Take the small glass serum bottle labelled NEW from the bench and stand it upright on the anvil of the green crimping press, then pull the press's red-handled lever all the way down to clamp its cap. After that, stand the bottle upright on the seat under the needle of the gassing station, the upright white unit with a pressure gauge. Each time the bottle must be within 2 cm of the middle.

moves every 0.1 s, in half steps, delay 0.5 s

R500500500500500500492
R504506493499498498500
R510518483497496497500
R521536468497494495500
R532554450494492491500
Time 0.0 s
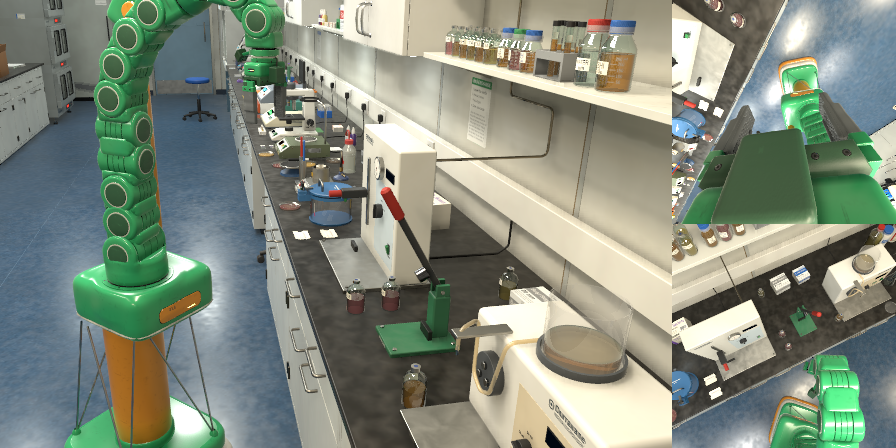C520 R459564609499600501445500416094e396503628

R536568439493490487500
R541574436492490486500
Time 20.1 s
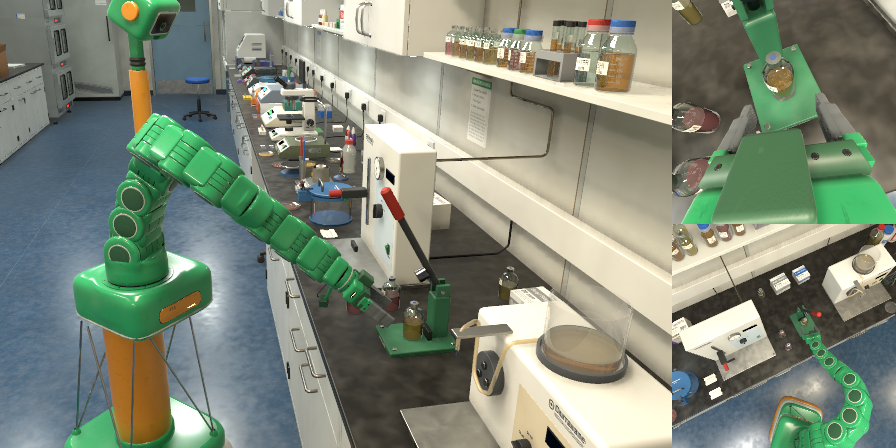C520 R537678585578563501501500400086e438589568

R521506503
hold
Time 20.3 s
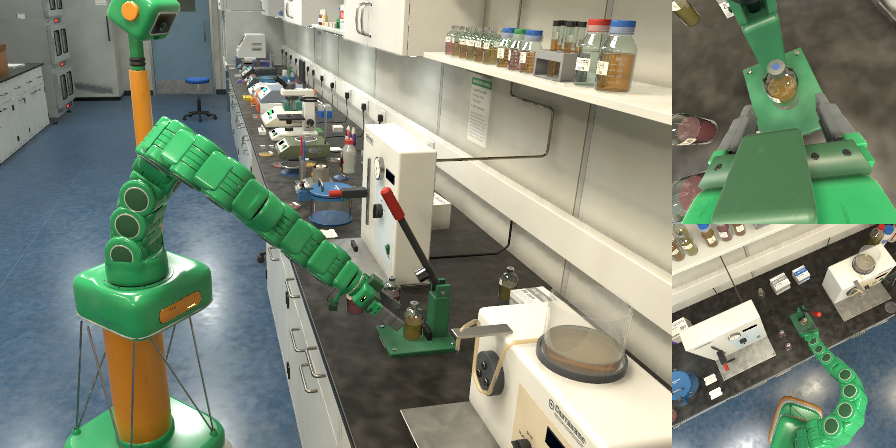C520 R544681586578563501501501400086e444592571

hold
R500500500498500501460
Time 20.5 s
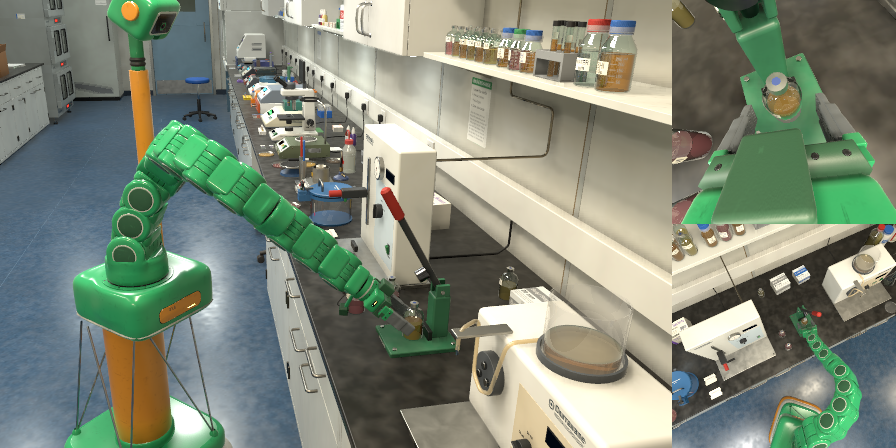C520 R550684586578563501501501400086e449595573

R500500500500500500460
R500500500500500500460
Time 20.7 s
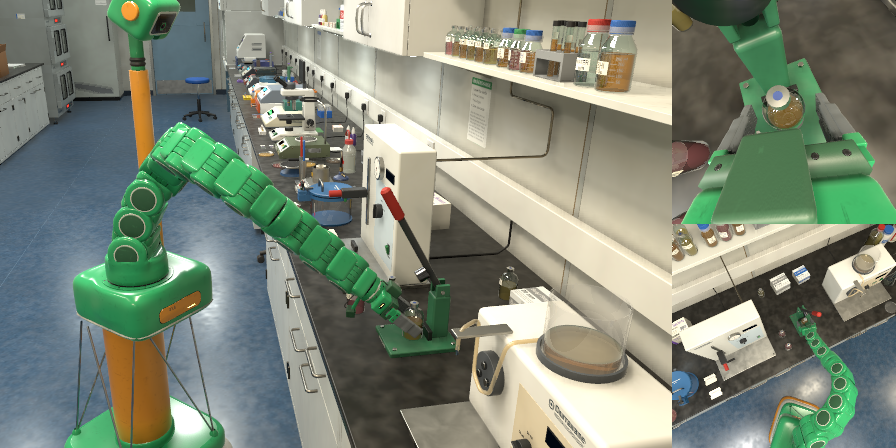C520 R554685586578563501501501400086e452597576

R500500500500500500460
R500500500500500500490
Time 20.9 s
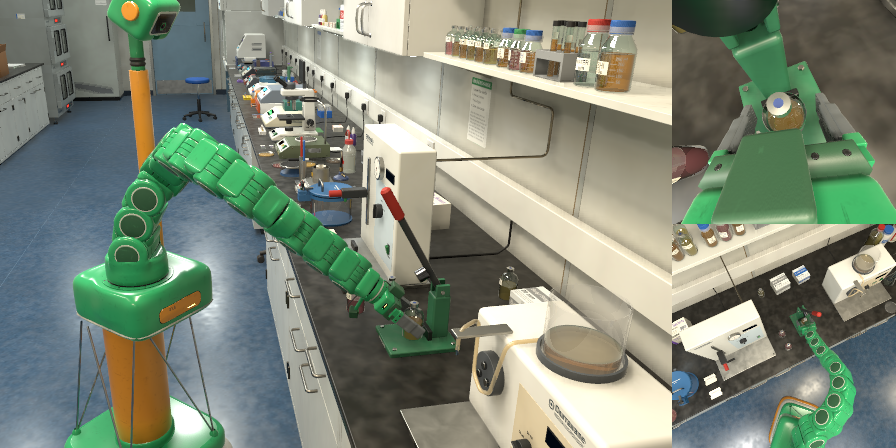C520 R555685586578563501501500400086e453597576

R500500500500500500490
R500500500500500500490
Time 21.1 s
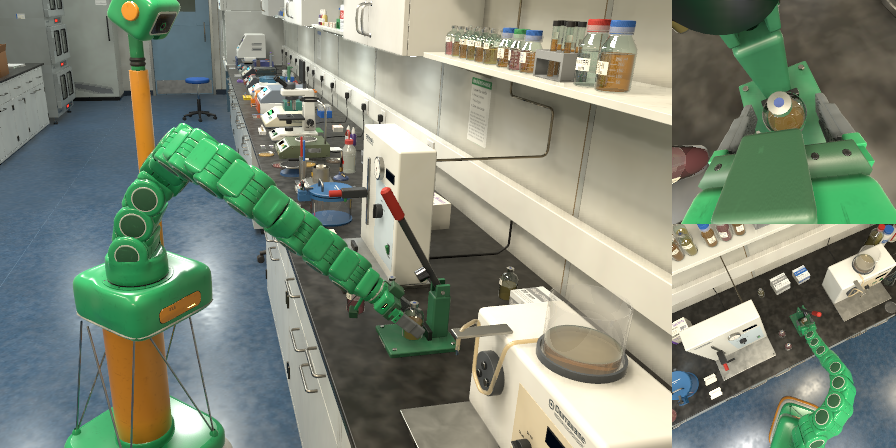C520 R555685586578563500501500400079e453597576

hold
hold
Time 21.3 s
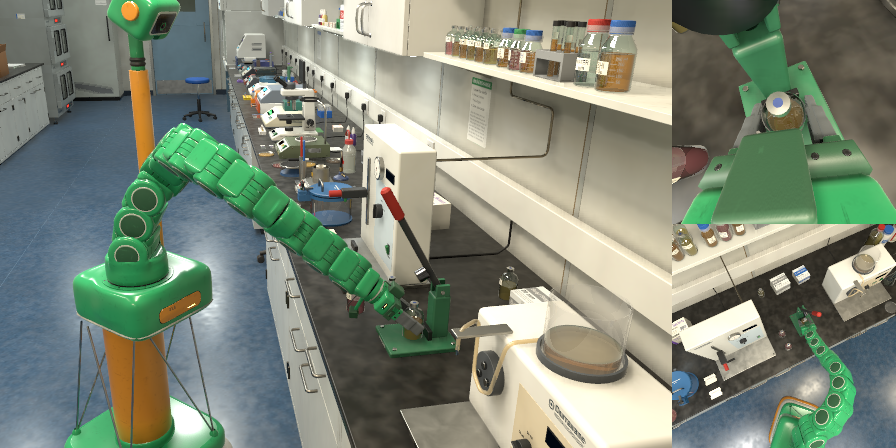C520 R555685586578563501501500400054e453597576

hold
hold
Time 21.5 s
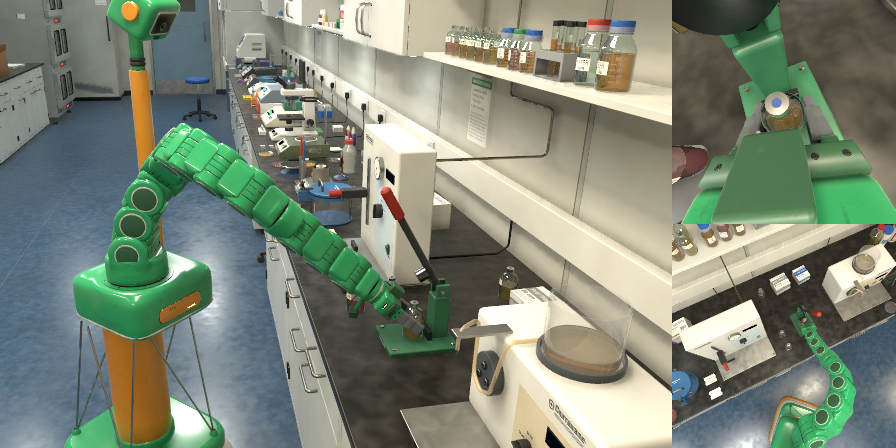C520 R555685586578563501501500400054e453597576

R494484502
R487468505
R477448516
R467434533500498500500
R459432556501496502500e479416532
R457438571e481420544
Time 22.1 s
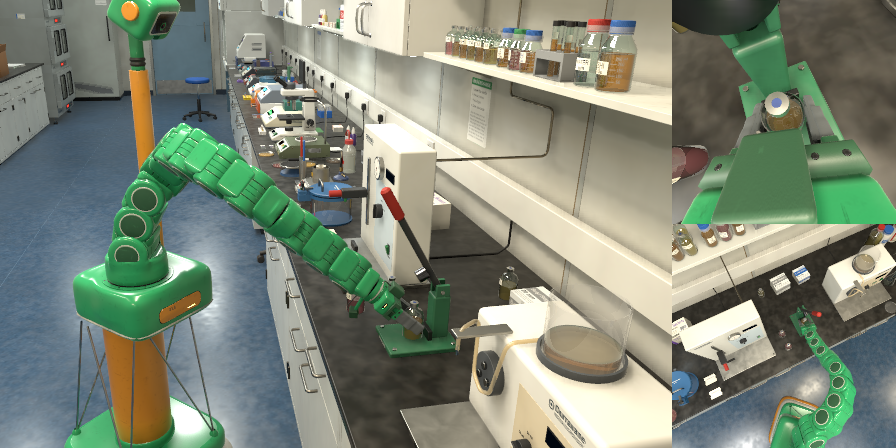C520 R554685586578563501501500400054e453597576

R457448581502496501500e481432555
R458452585502496501500e480438559
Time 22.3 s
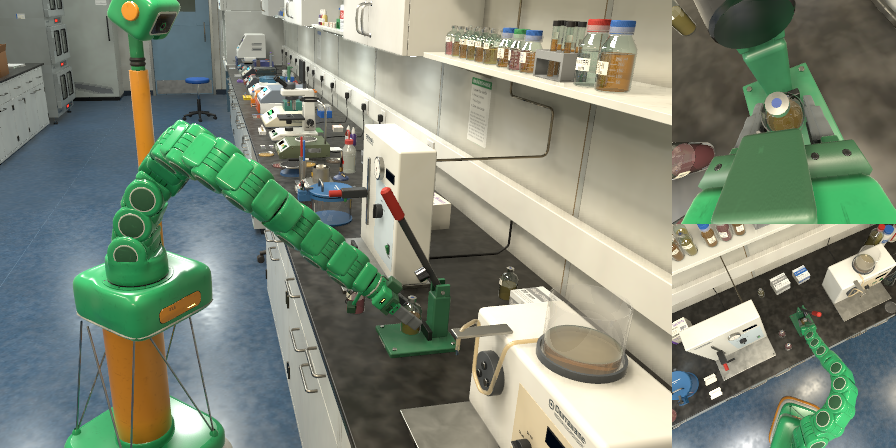C520 R552679587578563500500500400054e451591577

R460462591501496502500e484446564
R463464595501496502500e485450568
